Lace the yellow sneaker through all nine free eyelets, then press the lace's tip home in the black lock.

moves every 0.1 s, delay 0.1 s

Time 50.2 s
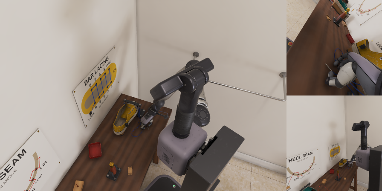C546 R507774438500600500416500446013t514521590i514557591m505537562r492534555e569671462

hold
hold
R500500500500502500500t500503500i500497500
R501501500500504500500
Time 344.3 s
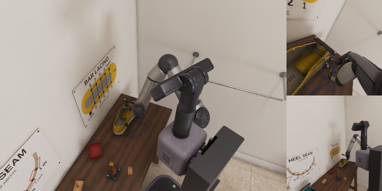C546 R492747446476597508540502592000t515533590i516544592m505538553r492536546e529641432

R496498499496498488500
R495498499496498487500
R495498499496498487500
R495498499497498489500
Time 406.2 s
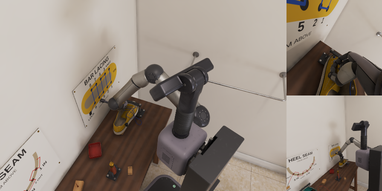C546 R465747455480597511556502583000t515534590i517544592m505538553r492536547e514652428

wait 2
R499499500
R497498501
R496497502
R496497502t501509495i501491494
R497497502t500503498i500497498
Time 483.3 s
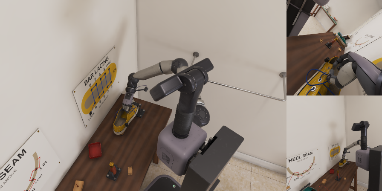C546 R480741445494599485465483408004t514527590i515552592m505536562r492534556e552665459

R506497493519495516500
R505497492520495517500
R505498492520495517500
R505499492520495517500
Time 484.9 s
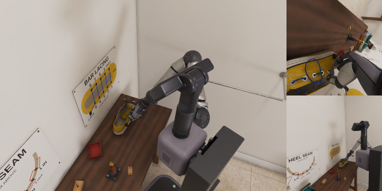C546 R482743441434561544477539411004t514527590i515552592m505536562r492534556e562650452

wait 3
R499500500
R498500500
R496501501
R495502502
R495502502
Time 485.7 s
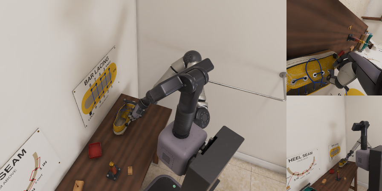C546 R481744442434561544477539411004t514527590i515552592m505536562r492534556e561651453

R496501501
R497501500
R498500500
R498500500
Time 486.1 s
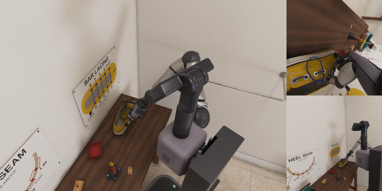C546 R480744442434561544477539411004t514527590i515552592m505536562r492534556e560651453

R498500500
hold
R498500499
R498501500
hold
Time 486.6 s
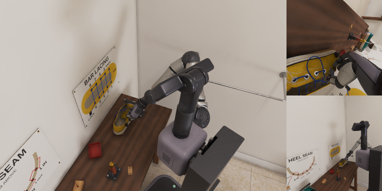C546 R479745443434561544477539411004t515527590i515552592m505536562r492534556e560652453

R499500499
Rt500499501
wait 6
Rt499499501
hold
hold
Rt500504500i501495500
hold
Rt500504500i500495500
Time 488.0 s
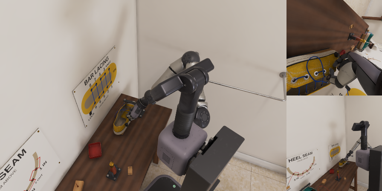C546 R479745443434561544477539411001t515529590i516549592m505536562r492534556e560652453

Rt500503500i500495500
Ri500495500
Rt500502500
Rt499503500
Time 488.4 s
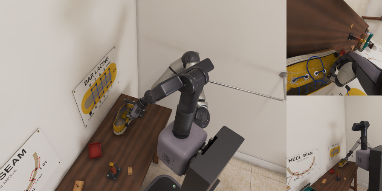C546 R479745443434561544477539411000t515532590i516544592m506536562r492534556e560652453

Rt499499500i500499499
Rt500503498i501496497m500500499r500500499
Rt500503498i501495497r500500498
Rm500500498
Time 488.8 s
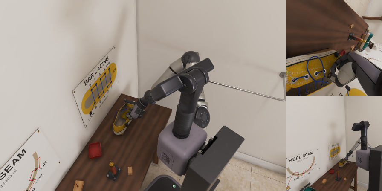C546 R479745443434561544477539411000t515532590i516543591m506536561r492534555e560652453

Rt500504498r500501498
Rt500505498i501495497m500500498
Ri501494497m500500498r500500498
Rt500506497i501494496m500500497r500500498
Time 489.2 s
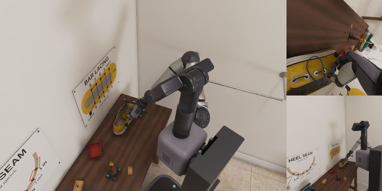C546 R479745443434561544477539411000t515532590i516543592m506536559r492534553e560652453

Rt501507497i502493496r500500498
Rt501508496i502492495m500500498r500500498
hold
Rt501509495i502491494m500501498r500501498
hold
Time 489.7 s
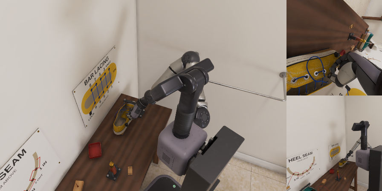C546 R479745443434561544477539411000t515532590i516543592m506536557r492534550e560652453

Rt501511494i502490493m500500498r500501498
hold
Rt501512494i502489493m500500498r500501498
hold
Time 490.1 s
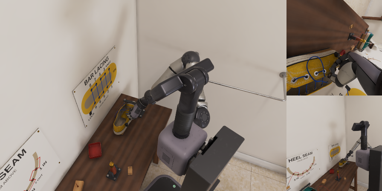C546 R479745443434561544477539411000t515532590i516543592m506537555r492535548e560652453

hold
Rt502513491i503487490m500501499
Rt502514491
Rt502515490i503486489
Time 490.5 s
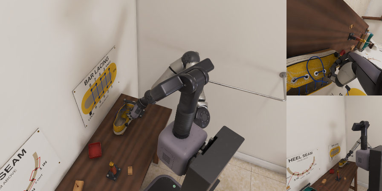C546 R479745443434561544477539411000t515532590i516543592m506538553r492536547e560652453

Rt503516490i504485489m500500501r500500501
Ri504485488
Rt503517489i504484487m500499502r500499501
Rr500499501
Rt503518488i504483486
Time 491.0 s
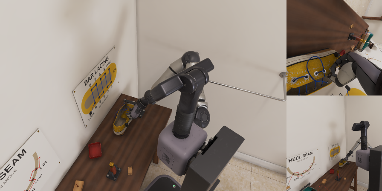C546 R479745443434561544477539411000t515532590i516543592m506537554r492536548e560652453

hold
R501498498t503519487i504482485
R504496496
R507494494m500501499r500501499
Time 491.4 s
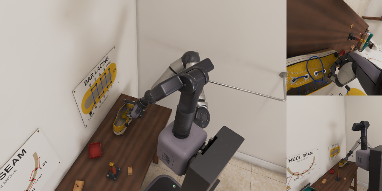C546 R480744442434561544477539411000t515533591i516543592m506537555r492535548e560651453

R509492492t502515490i503486489m500501498
R510491491499500499500t502512493i503488492r500501498
R510489491498500497500
R511485492493500493500
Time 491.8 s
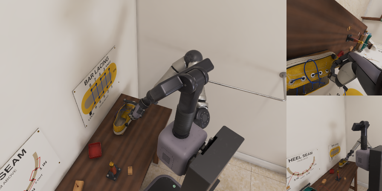C546 R483741440434562543477538411000t515532591i516543592m506538553r492536547e564648451

R512479492488500489500
R513473493484500486500
R513468495483499485500
R512464496483499486500t502513492i503488491
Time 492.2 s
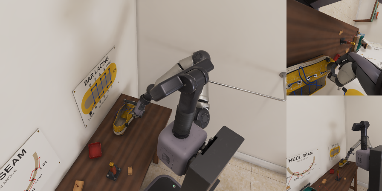C546 R488733437445577532482526405000t515532591i516543592m506538553r492536546e575650451

R511461497484500488500t503516490i504486489
R511460497485500489500t503518487i504484486
R511461498487501490500t503516489i504485488
R510461499489501492500t503518487i504484486
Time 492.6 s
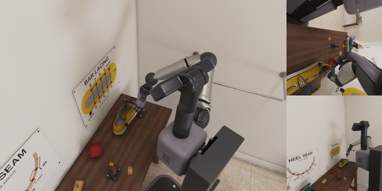C546 R493720436456588516484511402000t515532591i516543592m506538553r492536546e581651451

R509461500491501493500t504520485i505482484
R509462500492501494500t503518487i504484486
R508463500493501495500t503515490i504486489m500500499
R507467500494502496500t502512492i502489491
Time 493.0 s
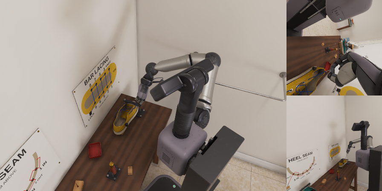C546 R496707436463593508483502401000t515532591i516543592m506538553r492536546e585650448

R505473499495501496500e505501499
R504480499497501497500e504505502
R502487500498501498500e503506503
R501493500e502505502
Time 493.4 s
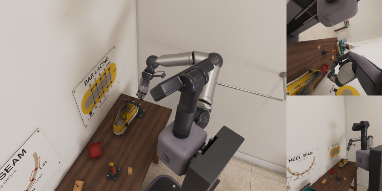C546 R498699436466594504482498402000t515532591i517543592m506538552r492536546e586651448

hold
hold
hold
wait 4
R501505497500501499500e503505503
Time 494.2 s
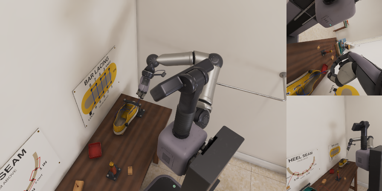C546 R498699436467594503482497402000t515532591i517543592m506538552r492536546e587651448

R503513496499504499500e506512506
R506527493499508498500e510515506
R508539490499511497500e513520507
R509548488499513496500e512522507
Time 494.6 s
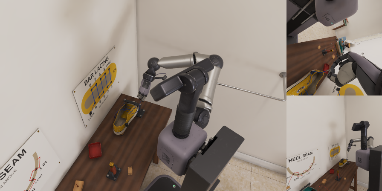C546 R500707434469595505474497404000t515532591i517543592m506538552r492536546e589656450

R508551488498515495500e509519506
R505550490498515496500t502514492i502488491m500500501
R501547491498514496500t503516490i503485489
R498545493499513496500t503518488i503484487
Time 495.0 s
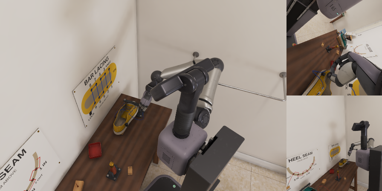C546 R502724431475597508457496410000t515532591i516543592m506538552r492536546e591661452

R495544494499513496500t504520485i505482484
R493544496499513496500t504522483i505480482
R492544496499513496500t505524481i506479480
R492544497499513496500
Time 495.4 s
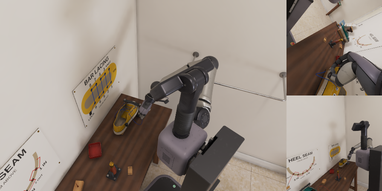C546 R501740430482598509443497418000t515533591i516543592m506538553r492536546e582659455

R492543497499513497500
R494541497499511497500
R496538496499509498500
R499534495499506498500
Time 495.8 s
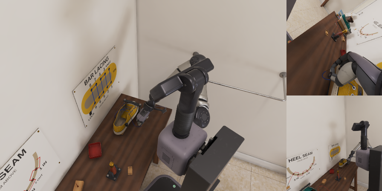C546 R499755429487599510432499426000t515533591i516543593m506538553r492536546e569660458

R502530495t504520484i505481483
R504527495t504517488i504485487m500500499r500501499
R506524494t503512492i503488492
R507518493
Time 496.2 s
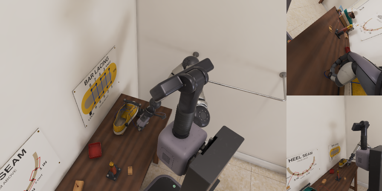C546 R500765427488599510430499428000t515533591i516543593m506538552r492537546e562665460

R508513493i503489492r500500501
R509510492
R508509493
R507508493t501512493i503489491m500500501r500499500
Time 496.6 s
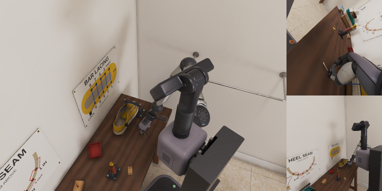C546 R503770425488599510430499428000t516534590i516542592m506538552r492537547e560667461

R505507495t501513492i503488490
R503505496t500507495i502494494m500499502r500499502
Rt499497500i500506498m500499506r500498505
Rt498488502i498515500m500498507r500499506
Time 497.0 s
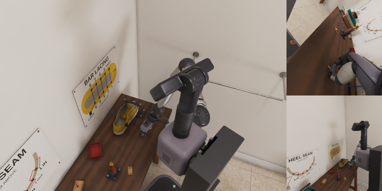C546 R504772424488599510430499428000t516534589i516543591m506537554r492535548e559668461

Rt498486503i498515501m499500508
Rr500499505
Rt499495499
Rt500499499
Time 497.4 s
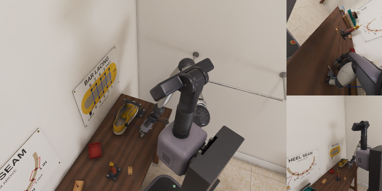C546 R504772424488599510430499428013t514521591i514558592m505537562r492534555e559668461

hold
hold
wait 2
R499499500
R497499502499501498500
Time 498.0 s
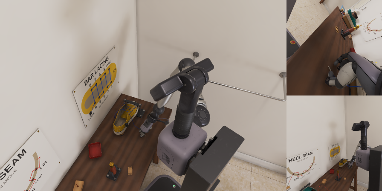C546 R504772424488599510430499428013t514522591i514558592m505537562r492534556e559668461

R494499504497501496500
R490499507495500493500
R488498509493500491500
R489498509494500492500
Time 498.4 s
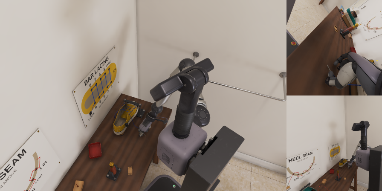C546 R502772425494600506430500429013t514522591i514558592m505537562r492534556e560670462

R492498506495500494500
hold
R498499500
hold
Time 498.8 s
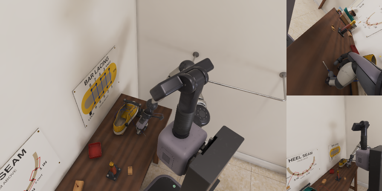C546 R500771428501600500430501429013t514522591i514558592m505537562r492534556e561672462

hold
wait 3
R501502498500507500500t501505500i501495500
R502504497500515500500
R503505496500522500500i500495500
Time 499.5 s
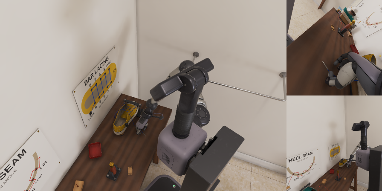C546 R500772427501600500427500432010t514523591i515556592m505537562r492534556e560671462

R504506496501524501500t500499499i500499499
R503507498501519501500t500503498i501495498m500500499r500500499
R502507499t500501500i501496500m500500501r500500499
R501505499500504500500t500502501i500496501r500501500
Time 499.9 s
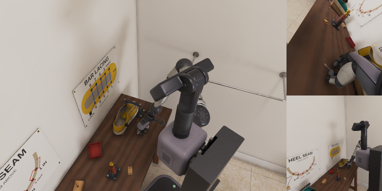C546 R501774427500600500412500452005t515526589i515552591m505537562r492534555e554668461

Rt500502501i500496501m500500501r500500501
Rt500503500i500495500
Rt500503500
R500501500t500504500i501496500
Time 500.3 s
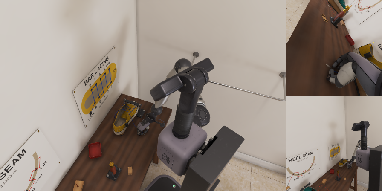C546 R501775426500600500411500454000t515529590i516547591m505537562r492534556e554668461

Rt500504500i501496500
Ri500497500
Rt500504500
Rt500503498i500497498r500500499
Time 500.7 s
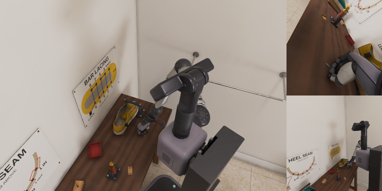C546 R501775426500600500411500454000t515532591i516544591m505537562r492534556e554668461

Rt501508495i502492495m500500497r500500497
Rt502512491i503488491
Rt502513492
Ri503487492m500500497r500500498
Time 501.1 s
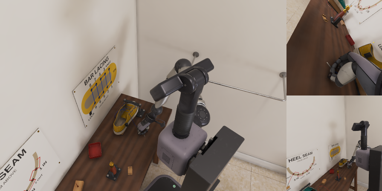C546 R501775427500600500411500454000t515532590i516543591m505537560r492534553e554669461

Rr500500498
Rm500500497r500500498
Rm500500497r500500498
hold
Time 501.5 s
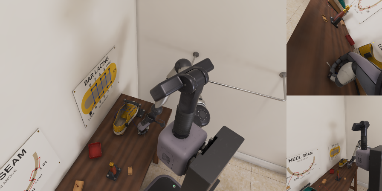C546 R501775427500600500411500454000t515532591i516543591m505537557r492534551e554668461

Rt501514491i503488491m500500498r500500498
Rm500500498r500500498
hold
hold
Rm500501499r500501499
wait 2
R500493499
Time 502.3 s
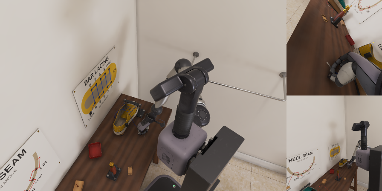C546 R501775427500600500411500454000t515532591i516543591m505538553r492535548e554668461

R500485500r500501499
R499475499500501500500
R498467500498502499500
R496457501493506497500
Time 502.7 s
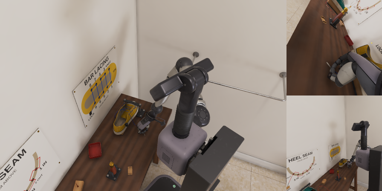C546 R501769427500600500411500455000t515532591i516543591m505538553r492536547e557662459

R494448503486511496500
R492437505479516495500
R490429507474519495500
R489423507471520496500
